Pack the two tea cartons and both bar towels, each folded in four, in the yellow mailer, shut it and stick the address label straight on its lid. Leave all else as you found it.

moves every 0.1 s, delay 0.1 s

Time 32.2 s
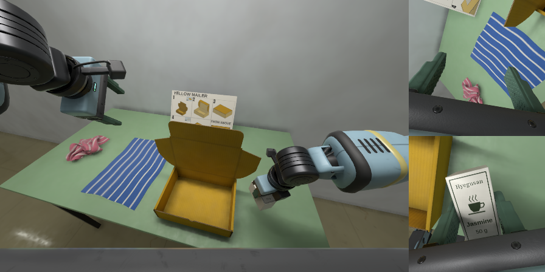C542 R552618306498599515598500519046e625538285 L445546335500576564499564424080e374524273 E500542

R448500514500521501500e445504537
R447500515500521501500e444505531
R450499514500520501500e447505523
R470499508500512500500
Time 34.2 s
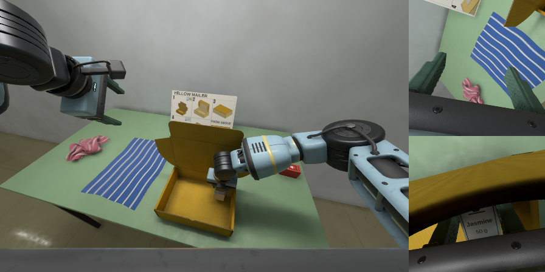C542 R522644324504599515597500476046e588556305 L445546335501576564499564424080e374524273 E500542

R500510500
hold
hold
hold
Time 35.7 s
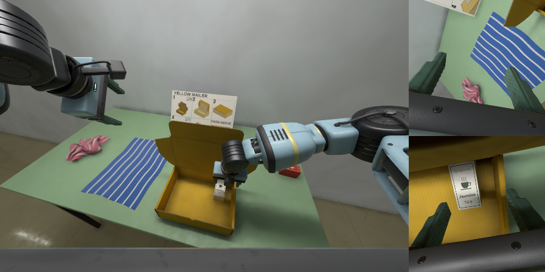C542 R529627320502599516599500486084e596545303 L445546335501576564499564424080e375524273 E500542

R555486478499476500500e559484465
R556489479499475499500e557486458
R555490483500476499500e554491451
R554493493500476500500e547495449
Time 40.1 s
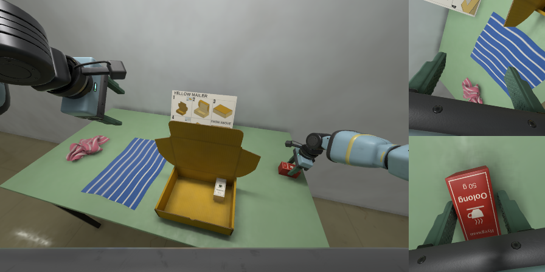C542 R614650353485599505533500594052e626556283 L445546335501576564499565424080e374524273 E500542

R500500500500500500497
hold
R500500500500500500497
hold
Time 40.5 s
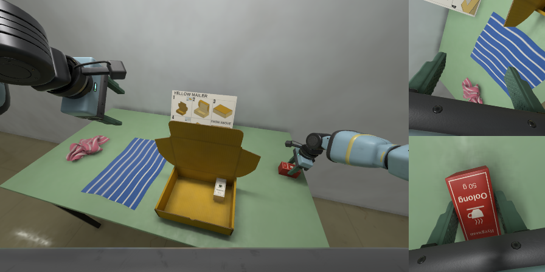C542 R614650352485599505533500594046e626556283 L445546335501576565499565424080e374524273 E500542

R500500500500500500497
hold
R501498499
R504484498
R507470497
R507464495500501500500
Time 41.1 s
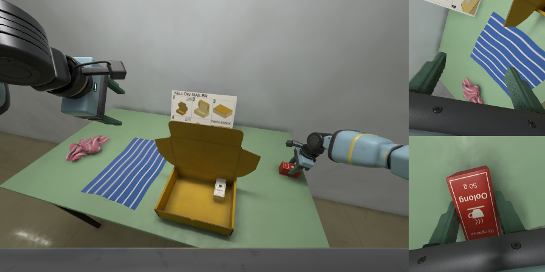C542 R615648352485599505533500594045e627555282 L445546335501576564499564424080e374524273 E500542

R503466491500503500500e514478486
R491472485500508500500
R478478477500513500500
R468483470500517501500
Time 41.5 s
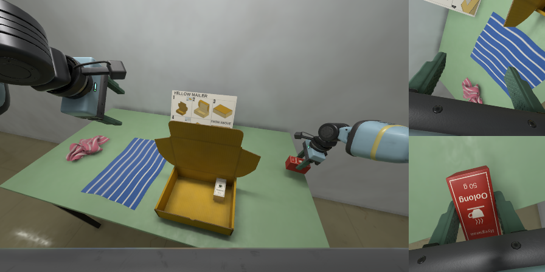C542 R616634349486599506536500593045e633546275 L445546335501576564499564424080e374524273 E500542

R463486466500519501500
R460488464499520501500e512497480
R459488464499521500500
R459488465500521500500
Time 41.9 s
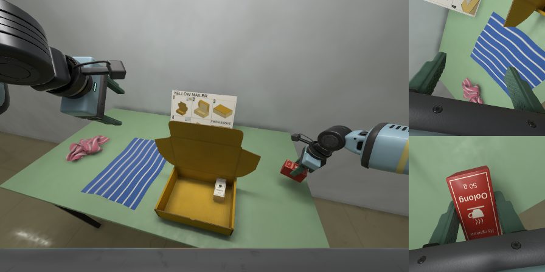C542 R602627336487599510559499581045e640542265 L445546335501576565499565424080e374524273 E500542

R459487466500521501500
R458489467499521501500
R456491470499521501500
R454493475500520501500e486494523
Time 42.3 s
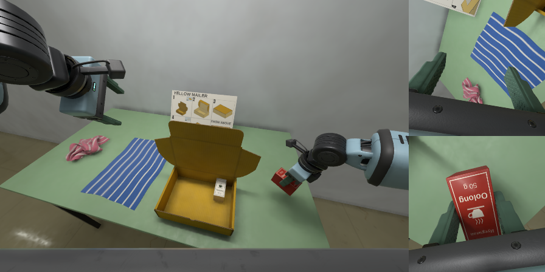C542 R582621319492599513583499555045e641541263 L445546335501576565499565424080e374524273 E500542

R452495479500520501500
R450496482499520501500
R448498484499520501500
R447499488500520501500e456499546
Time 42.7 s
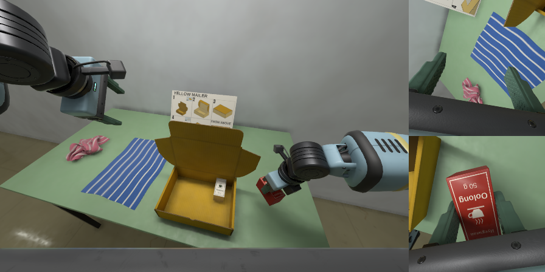C542 R564619310495599515595500532045e632539276 L445546335501576565499565424080e374524273 E500542

R446500489500519501500
R445500490499519500500
R445500490499519500500
R445499491500519501500e440506530
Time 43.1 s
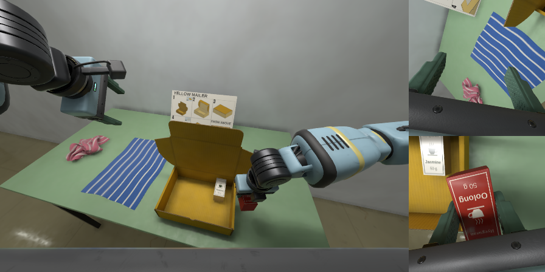C542 R538619304501599515600499500045e611540296 L445546335500576564499564424080e374524273 E500542

R450500491500518501500e444505523
R469500494500511501500e465504512
R490500497
R500499500
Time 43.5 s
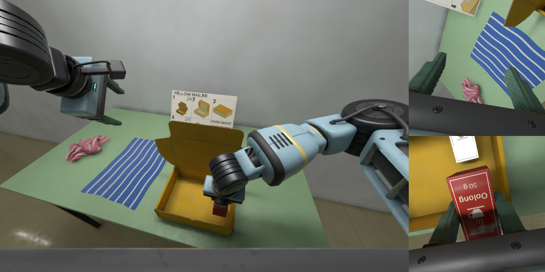C542 R518618300504599515597499476045e589542306 L445546335501577564499564423080e375524273 E500542

hold
R500503501
R498517502
R497533503
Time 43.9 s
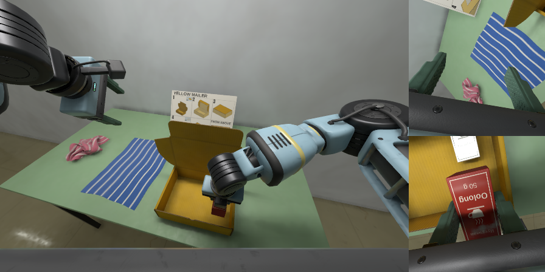C542 R518619301504599515597500476045e589543306 L445546335501576565499565424080e374524273 E500542

R498538504
R499535504e493520500
R500532503e495516499
R500529503
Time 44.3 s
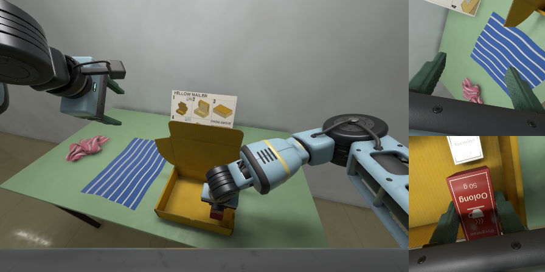C542 R517634302504599515597500476045e586552306 L445546335501576564499564424080e374524273 E500542

R500524502
R501521501
R501518501
R500516501500499500508
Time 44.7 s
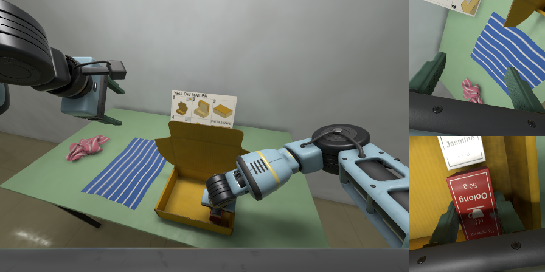C542 R517645303504599515597500476045e585559306 L445546335501576564499564424080e374524273 E500542

R500510500
hold
hold
hold
hold
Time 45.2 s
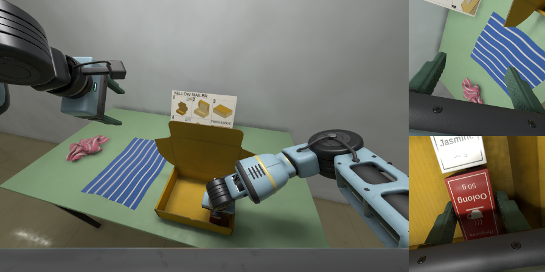C542 R517650303503599515597500477053e584562305 L445546335501576565499565424080e374524273 E500542

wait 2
R500496500
R499480498e501486503
R499463497e503475504
R501455499501499499500e505471503
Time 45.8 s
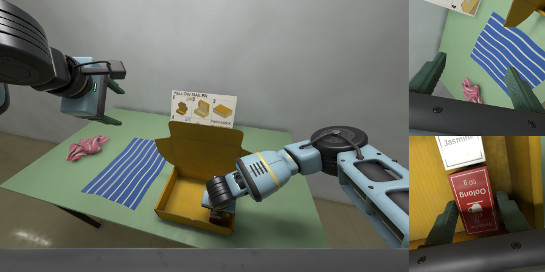C542 R517643303503599515597500477053e584560306 L445546335501576564499564424080e374524273 E500542

R504454500501497498527e506469501
R509456504502491496500e508466500
R515457509503485493500
R521458513504480491500
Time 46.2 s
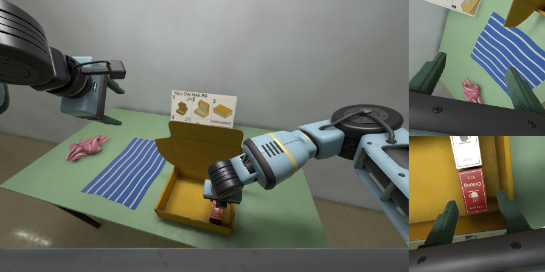C542 R519626303505598518599498483053e588546306 L445546335501576565499565424080e374524273 E500542

R524457516505477490500
R526458517505476489500
R526459517505476488500e519464485
R526459517505475488500e521465482
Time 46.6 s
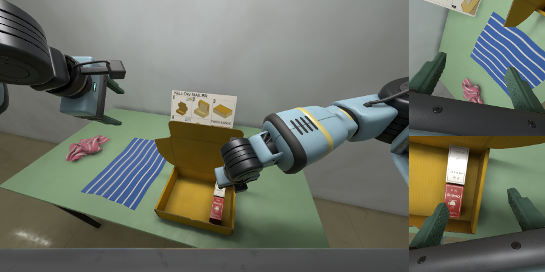C542 R530605311512595529596481520080e595530303 L445546335501576564499564424080e374524273 E500542

R526458517505475488500
R525459517505476489500
R525457517506476489500
R525457518506475488500
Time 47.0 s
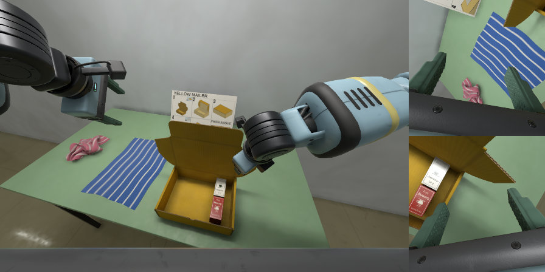C542 R540589317515591540581466548080e606517294 L445546335501576564499564424080e374524273 E500542

R524458518505475488500e528483471
R524458517505475489500
R524458517506475489500
R524458517506476489500
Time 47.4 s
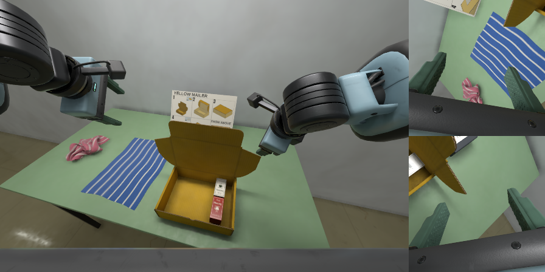C542 R552568326511584553547448571080e619510281 L445546335501576564499564424080e374524273 E500542

R524458517505476488500
R523457516505475488500
R521461515505477489500e519503475
R513476509504486493500e510501485
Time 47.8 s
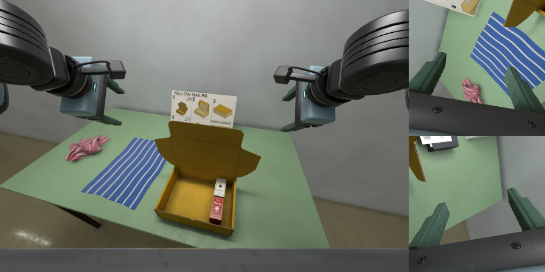C542 R561552332504579561514439578080e630511268 L445546335501576565499565424080e374524273 E500542

R505492503e504500494
R500501501
R499500501500500500500
hold
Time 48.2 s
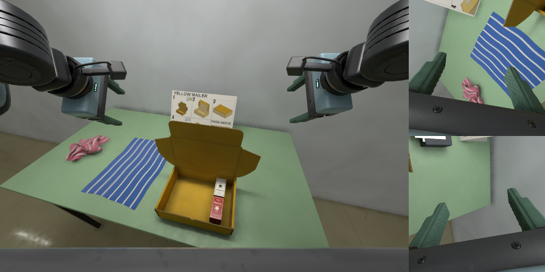C542 R565546335501577564501436577080e633512264 L445546335501576564499564424080e374524273 E500542

hold
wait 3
R499501500
hold
hold
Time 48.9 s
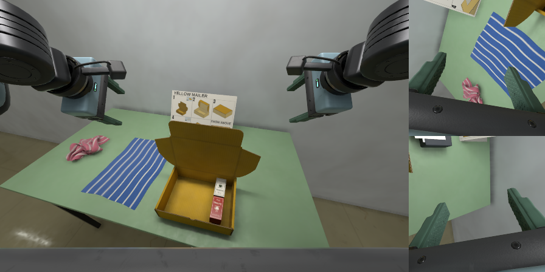C542 R564546335501577564501436577080e632512264 L445546335501576565499565424080e374524273 E500542

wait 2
B500502499
B500505499
B499508498
B499510497
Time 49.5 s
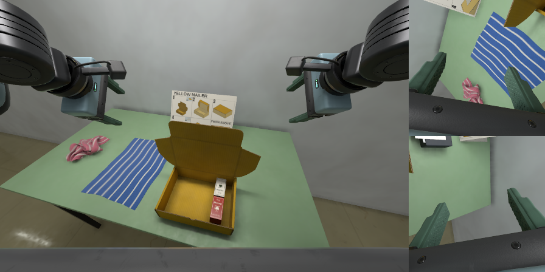C542 R564546335500577564501436577080e632512265 L445546335500576564499565424080e374524273 E500542

B499512496
B500515496
R500500500 B499517495
B499519495
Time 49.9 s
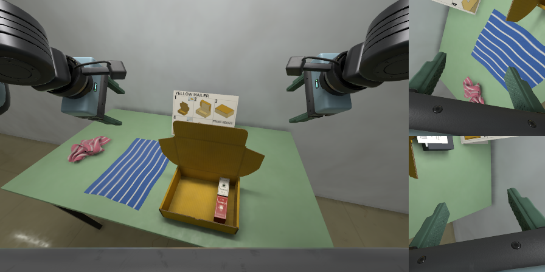C542 R564546335500576564501436576080e632512265 L445546335500576565499565424080e374524273 E500542

B499521494
B499524493
B499526493
B498527493
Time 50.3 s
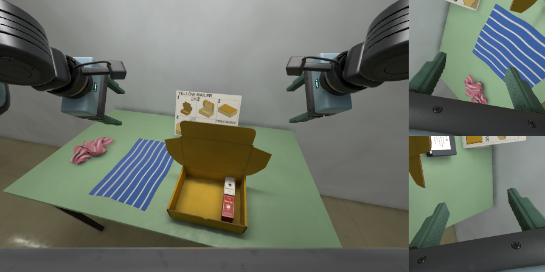C542 R564546335500576564501436576080e632512265 L445546335500576565499565424080e374524273 E500542

B498529492
B498531491
B499532490
B499533490
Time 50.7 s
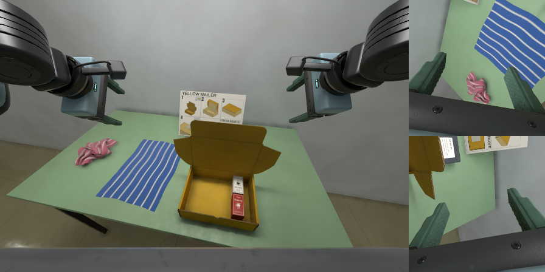C542 R564546335500577564501436576080e632512265 L445546335500576565499565424080e374524273 E500542

B498535490
B498536490
B498537490
B498538489
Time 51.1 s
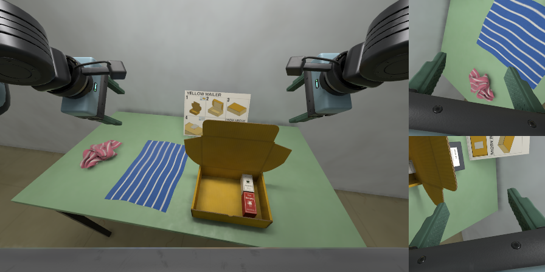C542 R564546335500577564501436577080e632512264 L445546335500576564499564424080e374524273 E500542

B498539489
B498540489
B498540489
B498540488
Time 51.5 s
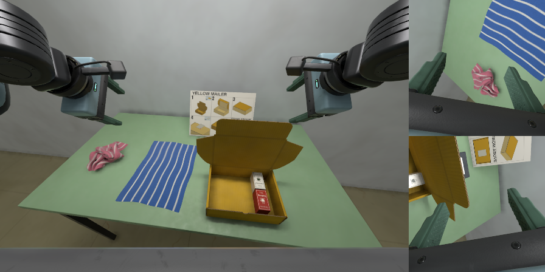C542 R564546335500577564501436577080e632512264 L445546335500576564499564424080e374524273 E500542

B498539488
B498539489
B498540489
B499539489
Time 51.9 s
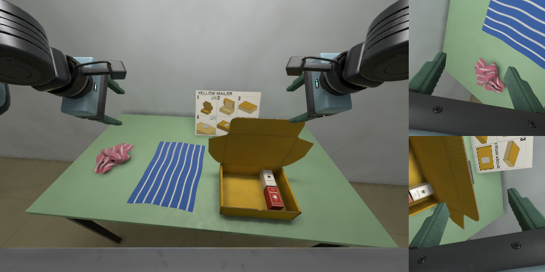C542 R564546335501577564501436577080e632512264 L445546335501576564499564424080e374524273 E500542

B499538489
B498538489
B498537490
B498536490
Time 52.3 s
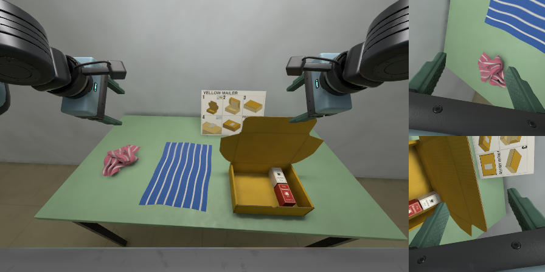C542 R564546335501577564501436577080e631512264 L445546335501576564499564424080e373524274 E500542

B498535490
B498534490
B498532491
B499530492
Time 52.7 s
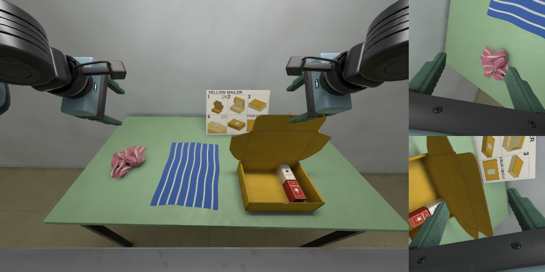C542 R564546335501577564501436577080e633512264 L445546335501576564499564424080e375524273 E500542

B499528492
B499527492
B498525493
B498523494
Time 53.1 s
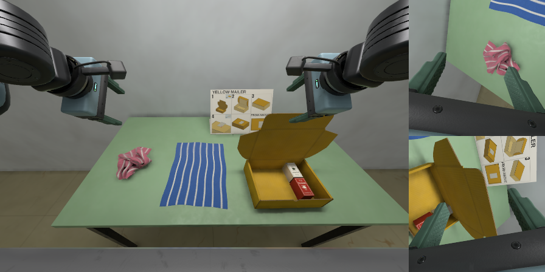C542 R564546335501577564501436577080e632512264 L445546335501576564499564424080e374524273 E500542

B499521494
B499519494
B499516495
B500514496
